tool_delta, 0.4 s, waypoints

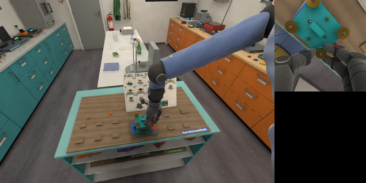R 88 625 405, 0 100 0, 65 0 76, 14, tips 0 -20 177, 15 18 178, -15 16 178. Base. Head -4 42. Camera 755, 0 67 74, 100 0 0

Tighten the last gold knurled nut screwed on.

R503500500500501589486t500520492i500485495m500486494 B500500500 E499500
